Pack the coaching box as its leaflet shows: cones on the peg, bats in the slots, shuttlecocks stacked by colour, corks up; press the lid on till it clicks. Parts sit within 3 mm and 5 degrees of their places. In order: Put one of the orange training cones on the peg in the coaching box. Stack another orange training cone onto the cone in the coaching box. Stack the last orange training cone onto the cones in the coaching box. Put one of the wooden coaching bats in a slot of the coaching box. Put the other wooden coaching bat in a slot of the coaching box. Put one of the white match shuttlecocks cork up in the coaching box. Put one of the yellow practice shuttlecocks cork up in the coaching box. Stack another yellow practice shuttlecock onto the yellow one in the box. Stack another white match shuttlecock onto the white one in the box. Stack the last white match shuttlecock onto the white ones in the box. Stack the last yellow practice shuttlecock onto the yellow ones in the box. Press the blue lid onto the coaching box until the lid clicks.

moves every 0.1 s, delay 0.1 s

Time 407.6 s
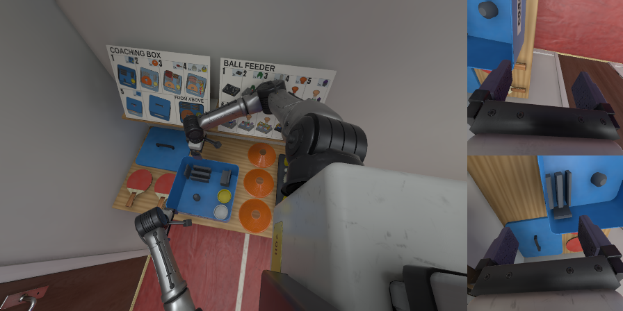C564 R460687350500600500484500401094e536617367 L433695263500600500483500401094e475647192 E420564

hold
R502500492 L503499494
R504499481500499500500 L507497484500501500500
R507499464500497500500 L513496469500503500500
R510498450500494500500 L518495457500506500500
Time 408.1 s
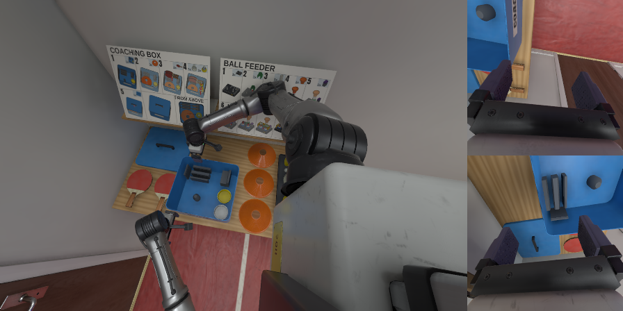C564 R461687345500600501485501401094e536618367 L435694258500600500482500402094e476649189 E420564

R513498440500491500500 L521493449500509500500
R513498437500489500500 L522492446500511500500
R512498437500487500500 L523492445500513499500
R512498437499487500500 L524492445499513499500
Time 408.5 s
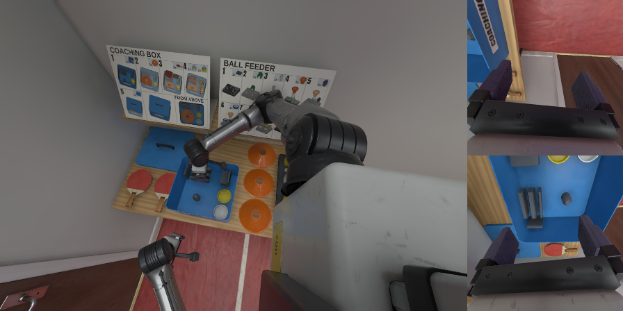C564 R466686319500600501499501400094e535625362 L444691237499600501469500405094e482653168 E420564

R513497437499487499500 L523492445499513500500e511492441
R513497437500487499500 L524492445500514500500
R512498437500487500500 L523492444500514499500
R513498438500487500500 L523493445500513499500
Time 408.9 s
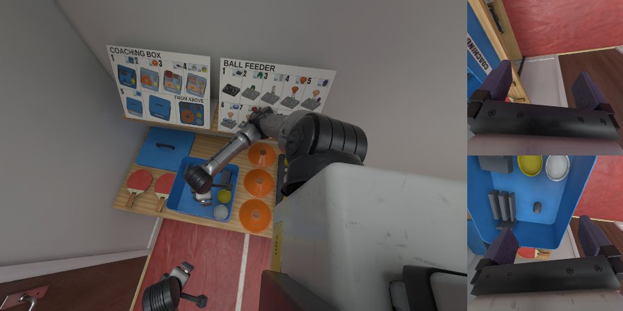C564 R472685292500600500518500402094e530636352 L455687213500600500450500413094e487650142 E420564

R513497439500489500500 L523493447500511500500
R512497440499491500500 L522492449500509500500
R510498450499494500500 L518494459499506499500
R507499465 L512496471499503499500
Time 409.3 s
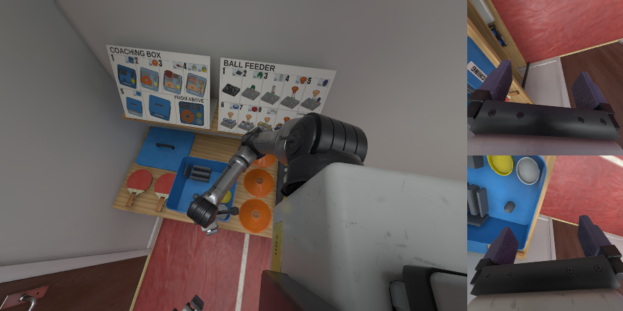C564 R477683266500600500533500406094e523647336 L465684191500600500437500422094e495640118 E420564

R504499482500499500500 L507498485500501500500
R502499493 L503499494
hold
hold
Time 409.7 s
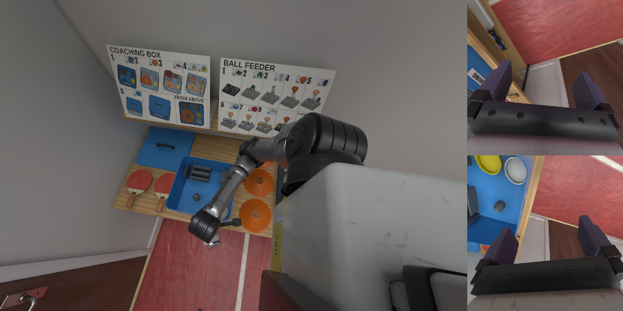C564 R479683259500600500535500406094e521651328 L467683185500600500436500423094e498634109 E420564

hold
B500500498
B502500493
B504500486
R499500500 B505500478
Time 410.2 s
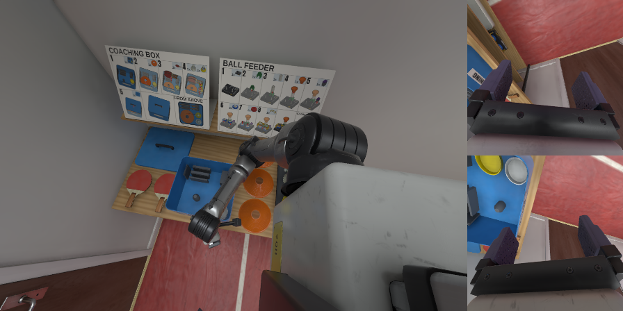C564 R479683259500600500535500406094e521651328 L467683185500600500436500423094e498634109 E420564

B507500471
B509500464
B511501457
B512501451
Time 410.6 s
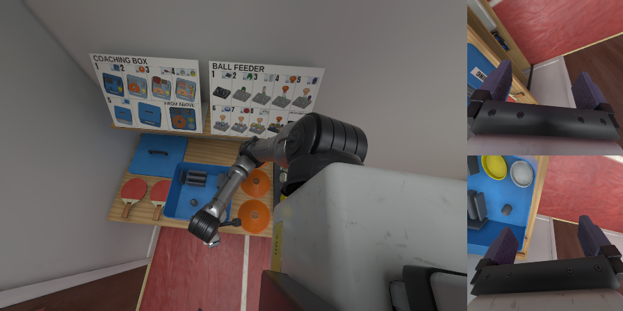C564 R479683259500600500535500406094e521651328 L467683185500600500436500423094e498634110 E420564

B514502445
B516503440
B518503435
B519505431
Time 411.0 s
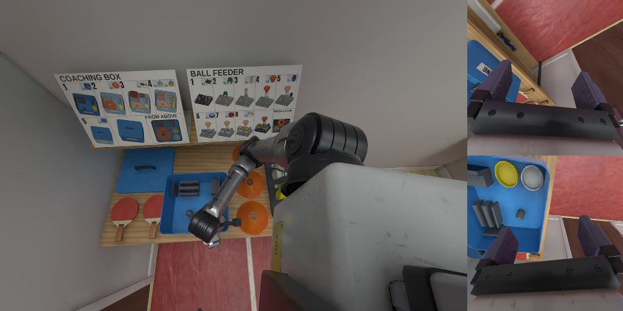C564 R479683259500600500535500406094e521651328 L467683185500600500436500423094e498634110 E420564

B520507427
B522508423
B522509420
B522511418
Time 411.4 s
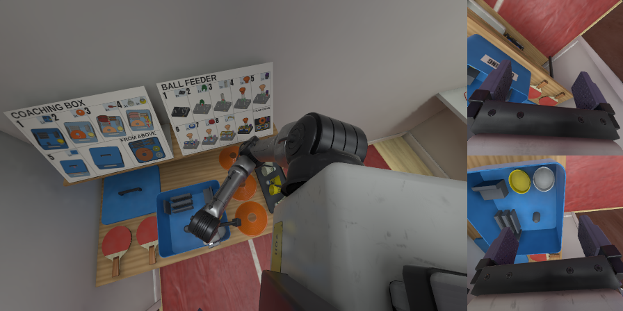C564 R479683259500600500535500406094e521651328 L467683185500600500436500423094e498634110 E420564

B522513417
B522515416
B521517415
B520517416
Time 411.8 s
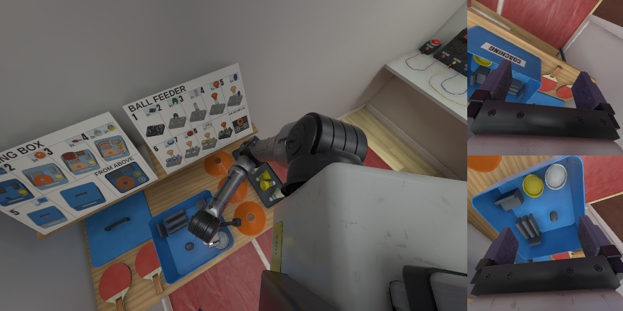C564 R479683259500600500535500406094e521651328 L467683185500600500436500423094e498634110 E420564

B518518416
B516519418
B515519421
B513518424
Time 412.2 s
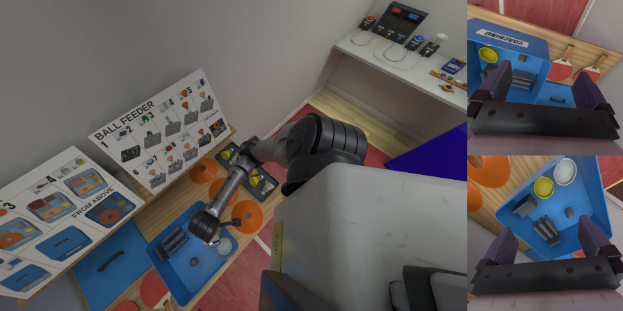C564 R479683259500600500535500406094e521651328 L467683185500600500436500423094e498634110 E420564

B510518427
B508517431
B508516435
B506515440
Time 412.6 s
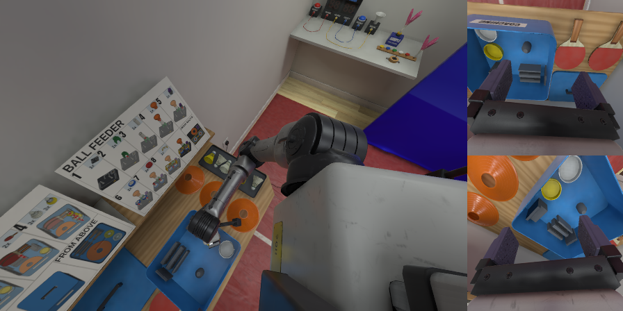C564 R479683259500600500535500406094e521651328 L467683185500600500436500423094e498634110 E420564

B504514446
B503512452
B503510458
B502508465
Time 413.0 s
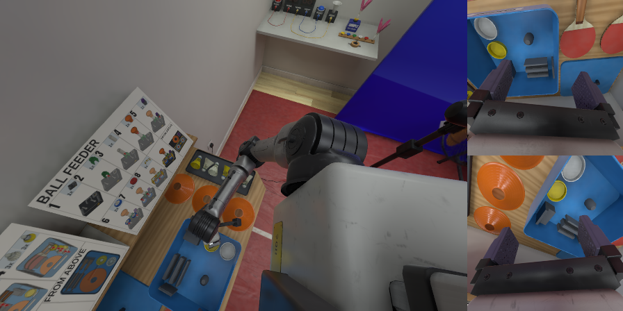C564 R479683259500600500535500406094e521651328 L467683185500600500436500423094e498634110 E420564

B501506472
B501505478
B500503486
B500502493
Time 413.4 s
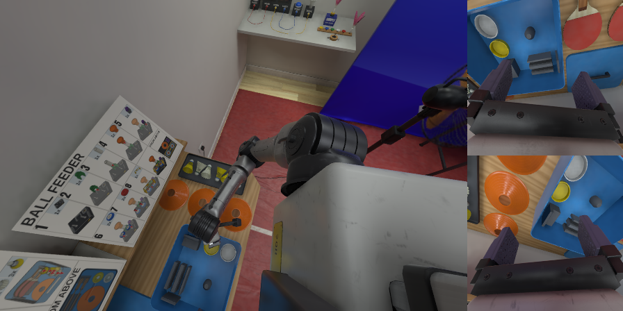C564 R479683259500600500535500406094e521651328 L467683185500600500436500423094e498634109 E420564

hold
hold
hold
hold
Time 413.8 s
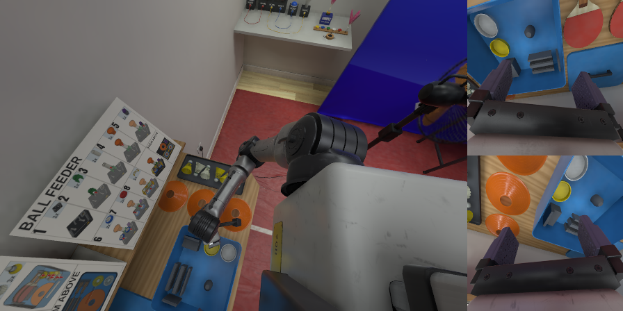C564 R479683259500600500535500406094e521651328 L467683185500600500436500423094e498634109 E420564

hold
R500501500 L500501500
R500506500e500506500 L500506500e500506500
R500513500e500514500 L500513500e500514500
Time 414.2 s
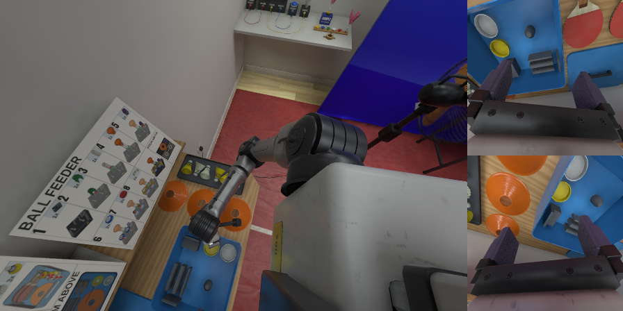C564 R479683259500600500535500406094e521651328 L467683185500600500436500423094e498634109 E420564

R501521500e500520500 L501521500e500520500
R500526500e501522500 L500526500e501522501
R500526500e501522500 L500526500e501522501
R500523500e501521500 L500523500e501522500
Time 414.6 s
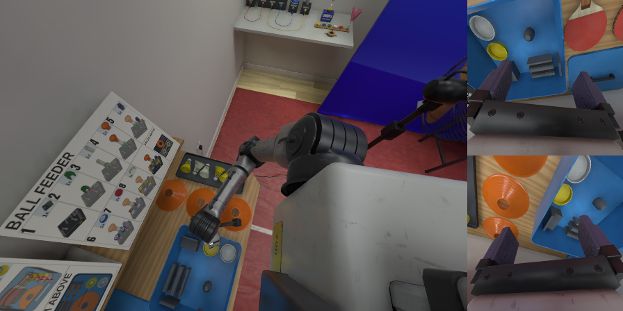C564 R479684259500600500535500406094e521651328 L467684185500600500436500423094e498634110 E420564

R500521500e500521500 L500521500e500521500
R500520500e500521500 L500520500e499521500
R500519500e499521500 L500519500e499521500
R500516500e498521500 L500515500e499520499
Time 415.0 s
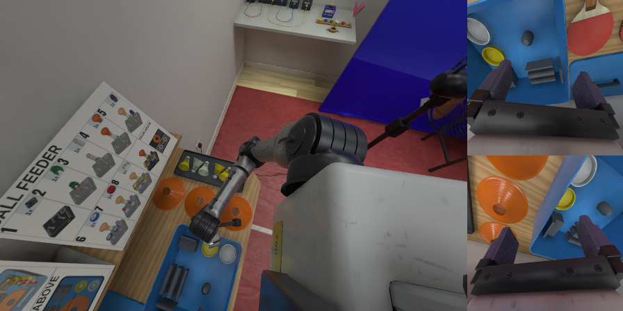C564 R479685259500600500535500406094e521651328 L467685185500600500436500423094e499634110 E420564

R500509500e498514500 L500508500e498514499
Re499505500
hold
R500500500
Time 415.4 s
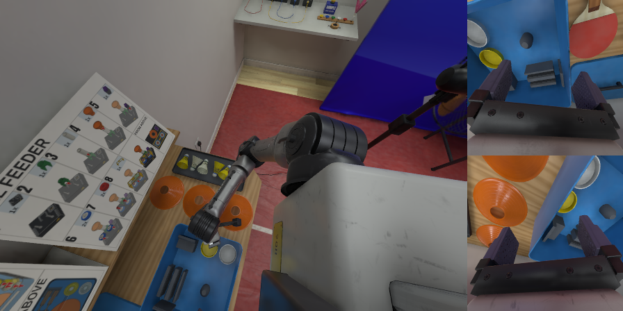C564 R479683259500600500535500406094e521651328 L467682185500600500436500423094e498634109 E420564

hold
hold
E511500
E535501
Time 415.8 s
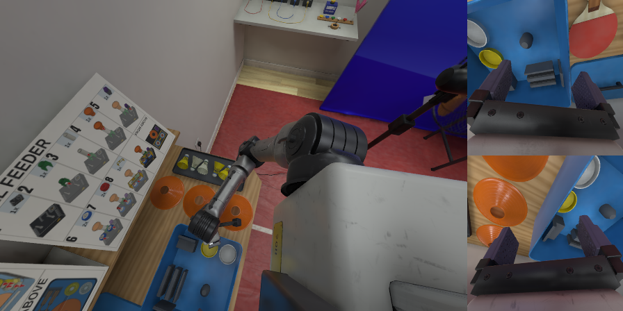C564 R479683259500600500535500406094e521651328 L467683185500600500436500423094e498634109 E420564

E568503
E601505
E626506
E640506
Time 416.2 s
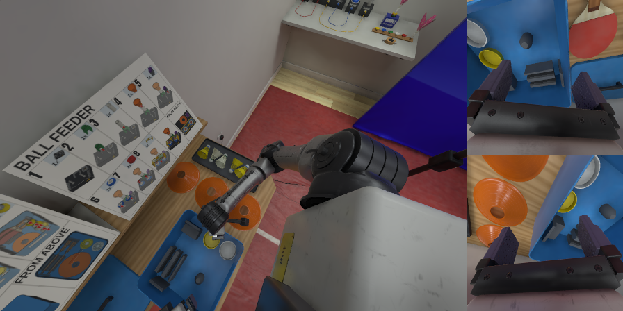C565 R487683264500600500506500400094e547650318 L454683197500600500416500445094e461634116 E437565

E639506
E625505
E598504
E563503
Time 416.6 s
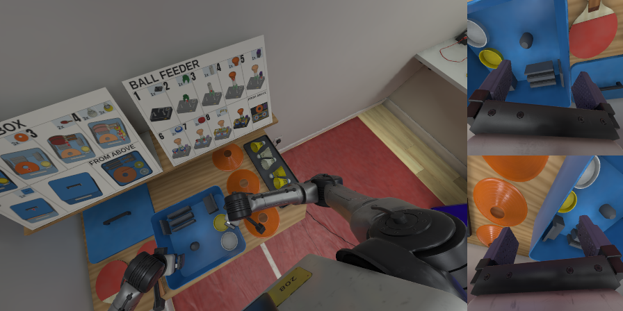C566 R505682267500600500450500413094e585650279 L441682229500600500400500500094e402633157 E470566

hold
hold
hold
hold
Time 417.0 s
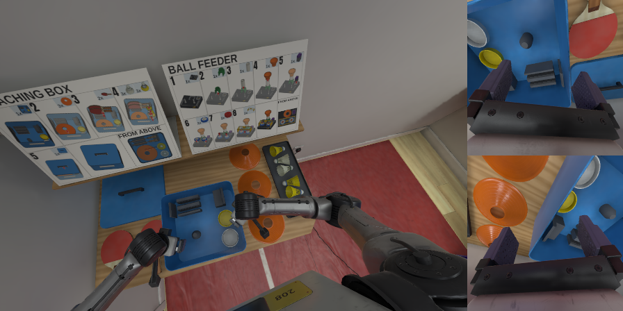C567 R510682266500600500437500422094e591650265 L441682239500600500401500516094e391633174 E479567

hold
hold
R509505499499503501460 L490501497501503500462
R518510499497508501460 L480502493503508501500
R524514497493517503460 L474502490506518503500
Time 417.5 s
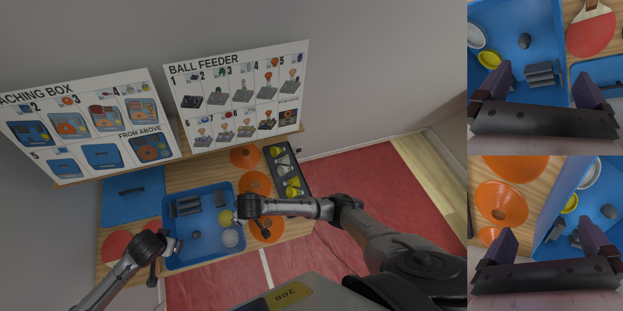C567 R513684266499600499434499425094e593650264 L438683238500600501402499519094e390632173 E479567

R525516496489526504500 L472502491509528505500
R527518494485533503460 L472503492511535507500
R526520493483536502460 L473503492512538510500
R525523492482537500460 L476506492512539512500
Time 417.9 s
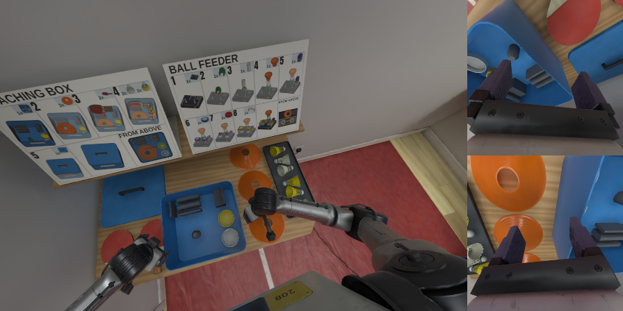C567 R524691264491598483410484459065e606648255 L426684235495599516420486558093e380618166 E479567

R523524490481537499460 L478510492512539514500
R521525489479536497462 L479513492511538516500
R519526488478535495500 L481515491510537519500
R517526488480531494500 L483516492510536521500
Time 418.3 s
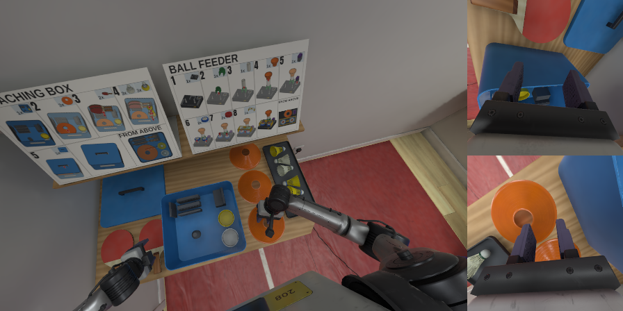C567 R533701260479590462403484517029e614647241 L416688231489592537470461587058e375606161 E479567

R516524488483525494500 L485518491509535522500
R514521490488516495500 L486520492508534525500
R511517494493508497500 L489521493508533527500
R506510497 L494522494508531528500
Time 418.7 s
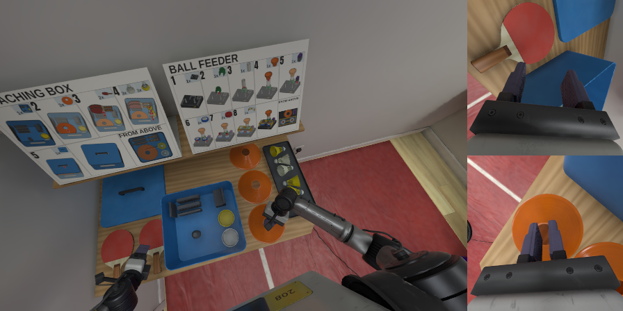C567 R540711255471582451413499549014e615647232 L410696228483581556532451581056e376605157 E479567

L497523495507530529500
L499524495507528531500
L500524496507526532500
L502526494505523531500
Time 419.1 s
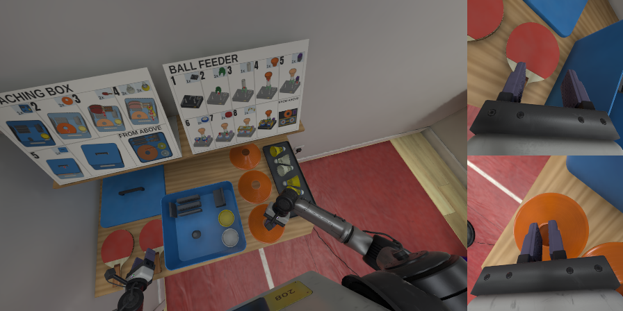C567 R541713255471582450414500550014e615647231 L409707225478565573581470551056e380612155 E479567

L501527494504518527500
L500525495503511518500
L500520496501505509500
L500511497500502503500
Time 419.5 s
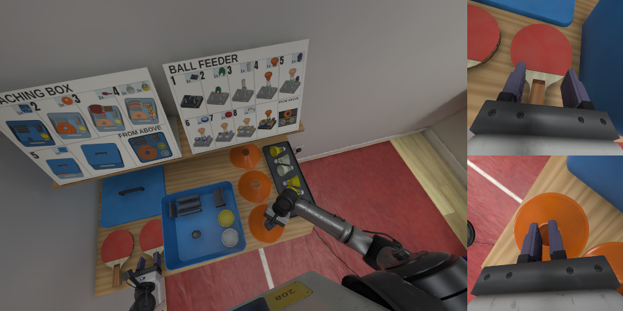C567 R541713255471582450413500550014e615647232 L409718223476554581596498529056e388623155 E479567

hold
L500500500500500500500
hold
R500501500
R501508500
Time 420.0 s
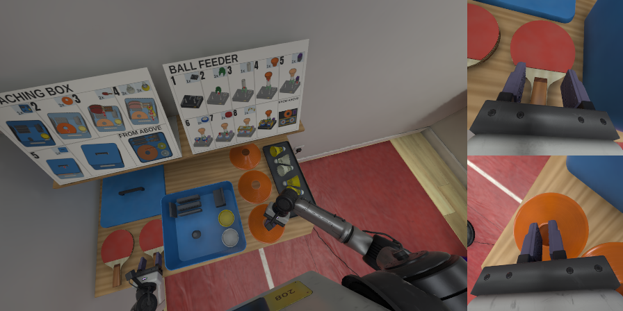C567 R541713255471582450413500550014e615647232 L409720222476553581596500528056e389625156 E479567

R501515500
R501518501
R500516501
R501513500
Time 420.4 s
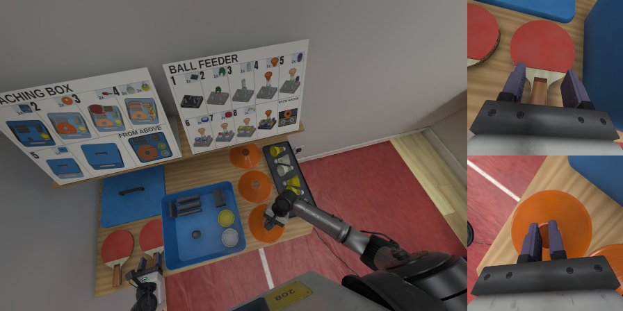C567 R541718255471582450413500550014e613648232 L409719222476553581596500528056e389625156 E479567

R501510500
R500508500
R499506500500500500514
hold
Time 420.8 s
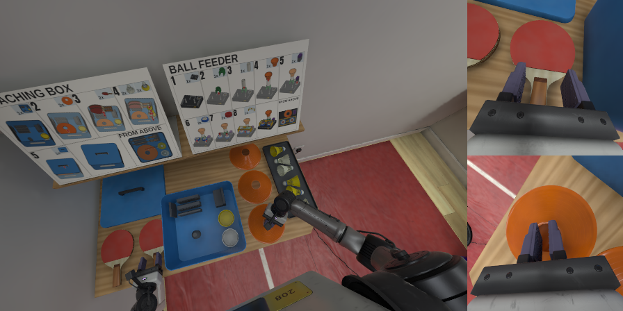C567 R541723255471582450413500550014e611649232 L409719222476553581596500528056e389625156 E479567

hold
hold
hold
hold
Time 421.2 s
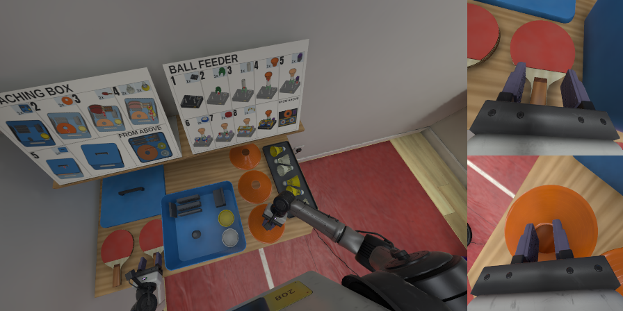C567 R541724255471582450413500550025e611649232 L409719222476553581596500528056e389625156 E479567

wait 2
R500489500
R500475500
R500459501
R498447501
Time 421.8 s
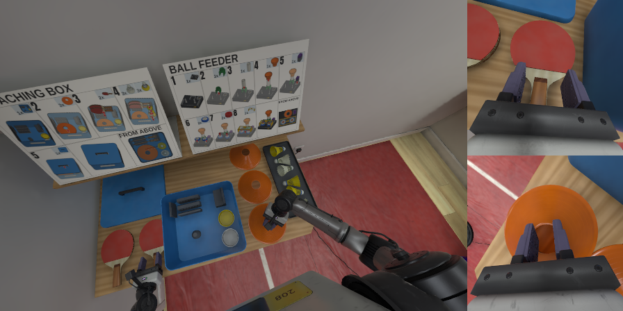C567 R541716255471582450413500550025e613648232 L409719222476553581596500528056e389625156 E479567

R495440501
R493439501
R489439501
R484441501
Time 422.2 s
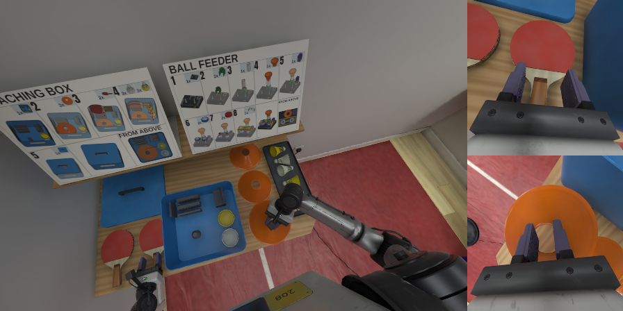C567 R539691256471582451414500550025e620644233 L409719222476553581596500528056e389625156 E479567

R471449500
R458459499e467517526
R446474497e456519531
R441489495e452517534
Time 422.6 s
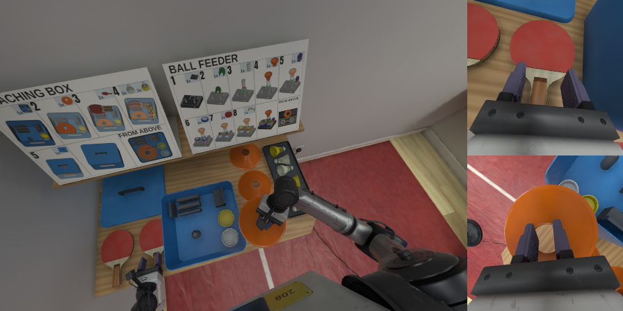C567 R525671255471582451414500550025e613648241 L409719222476553581596500528056e389625156 E479567

R438498493e446517526
R438502493e442516514
R438504491
R438505489
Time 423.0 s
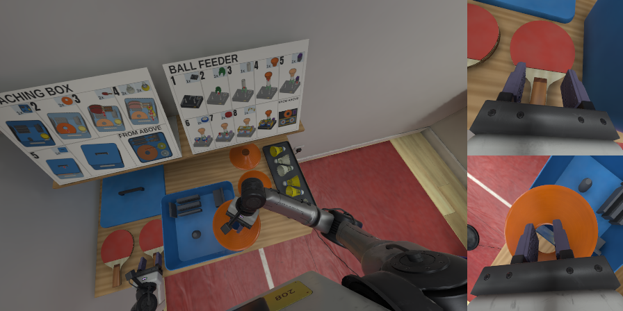C567 R499670252472582450413500550025e590655252 L409719222476553581596500528056e389625156 E479567

R439506489
R439507489
R441507489
R445506490
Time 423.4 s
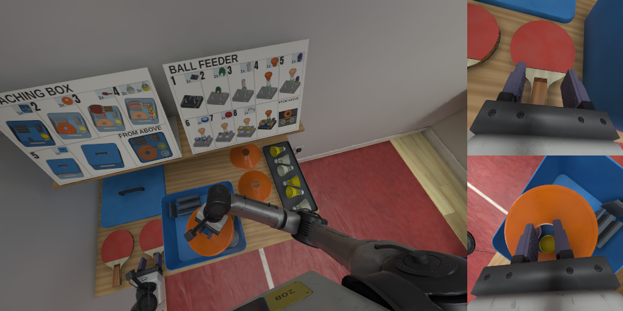C567 R472673247472582450413500550025e564658252 L409719222476553581596500528056e389625156 E479567

R458505492
R472504495
R487503498
R496501500
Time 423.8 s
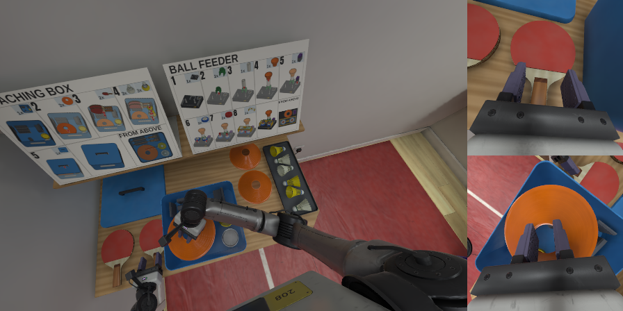C567 R456675244472582450413500550025e548657250 L409719222476553581596500528056e389625156 E479567

hold
hold
R500511500499500500500
R500524500498500501500
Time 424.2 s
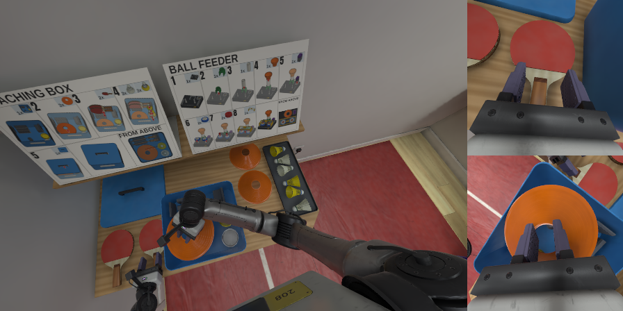C567 R456675244471582450413500550025e547656250 L409719222476553581596500528056e389625156 E479567

R499538499
R498547498
R497551497
R497550496
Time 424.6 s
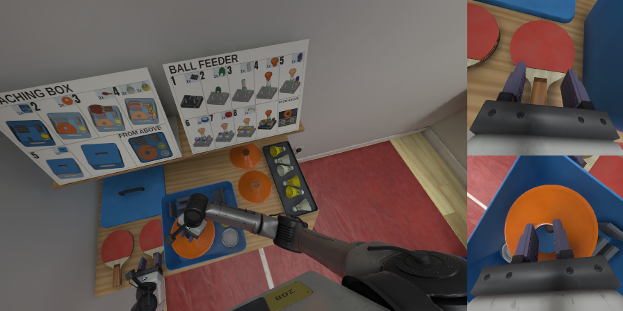C567 R455692244471581449413500550025e548657248 L409719222476553581596500528056e389625156 E479567

R498543497
R499534498e495499500
R499525499
R499520500
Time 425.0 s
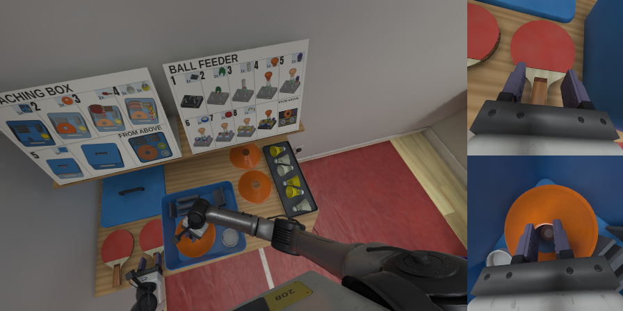C567 R454710242471581449413500550025e546657246 L409719222476553581596500528056e389625156 E479567

R499515499
R499511499
R499508500
R500506500
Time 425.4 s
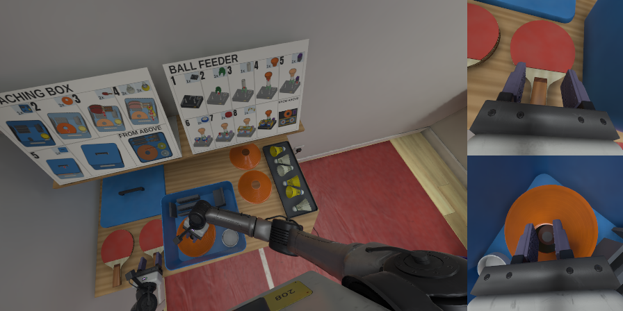C567 R454716242471581449413500550025e544657245 L409720222476553581596500528056e389625156 E479567

R500503500
hold
hold
R500500500500500500490
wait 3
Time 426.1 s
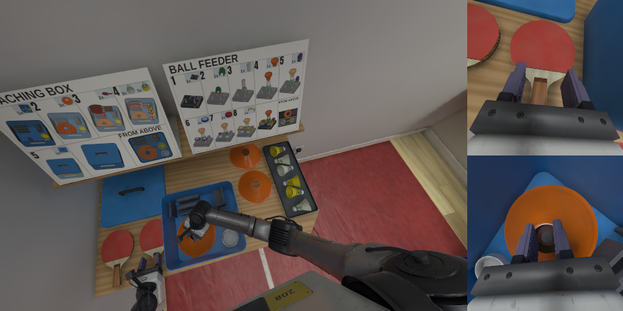C567 R454717242471581449413500550025e543657245 L409719222476553581596500528056e389625156 E479567

hold
hold
hold
hold
R500488500
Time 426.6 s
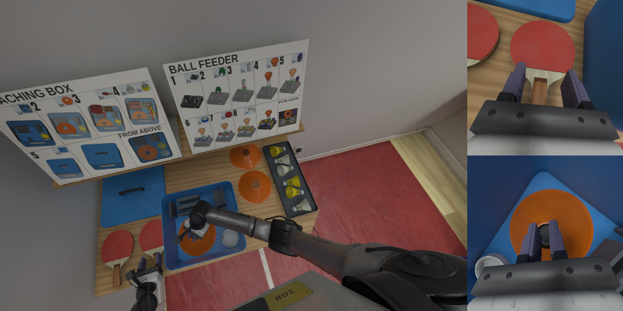C567 R454717242471581449413500550015e543657245 L409719222476553581596500528056e389625156 E479567

R500475500
R500464500
R500457500
R500454500
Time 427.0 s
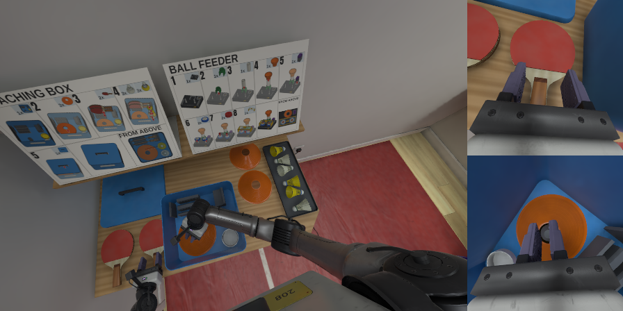C567 R454705242470581449414500550015e546657245 L409720222476553581596500528056e389625156 E479567

R502456502
R513465512500501499500e513500511
R526474523500504499500e524501514
R538481533500508499500
